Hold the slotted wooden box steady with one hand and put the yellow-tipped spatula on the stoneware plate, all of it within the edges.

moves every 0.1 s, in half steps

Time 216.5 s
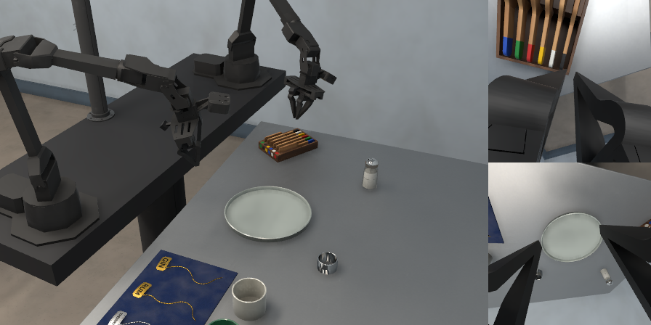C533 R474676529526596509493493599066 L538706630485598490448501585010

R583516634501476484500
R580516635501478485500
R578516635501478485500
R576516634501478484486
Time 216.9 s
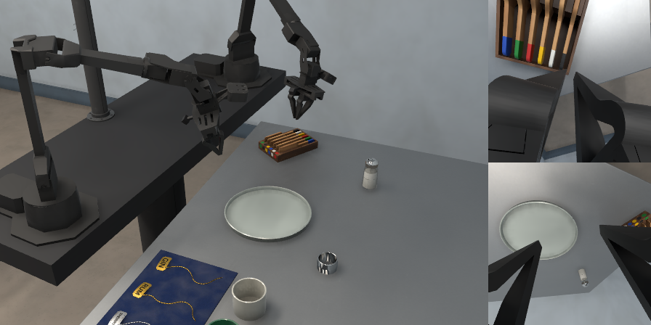C533 R485680549531594512481494598066 L538706630485598490448501585010

R577516632501478484500
R576520630501478484486
R576524628501478484500
R577528626501476484486
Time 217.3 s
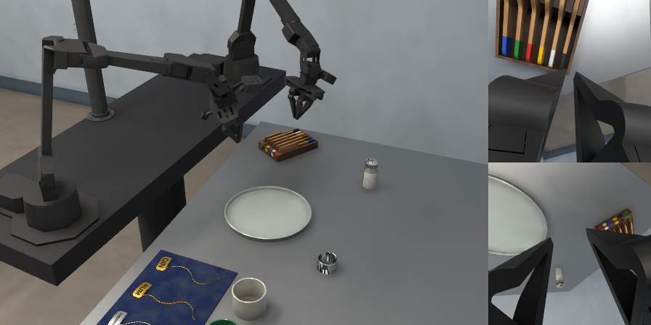C533 R496685568535592516469496595038 L538706630485598490448501585010

R578530624501476484500
R578532624501476484486
R576534623503478484500
R573536625503478484500
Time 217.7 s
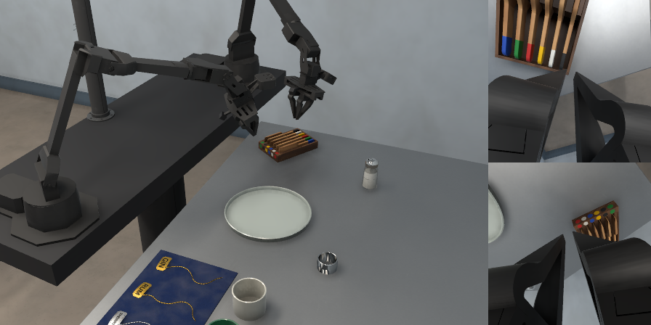C533 R507692586539590520458498591010 L538706630485598490448501585010

R567540618503480484500
R558542607503480484500
R547536587502484486500
R536524564502488488500
